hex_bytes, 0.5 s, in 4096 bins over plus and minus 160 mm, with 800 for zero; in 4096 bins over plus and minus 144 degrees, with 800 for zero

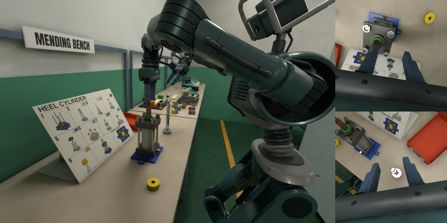R 21 114 930, -55 77 -33, -52 0 86, 46. L -63 148 642, 0 100 -1, -25 -1 -97, 47. Base. Camera 430, 2 30 95, 100 -5 0

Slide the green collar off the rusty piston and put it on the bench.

80080080080080080095773765F977800800800919800800800
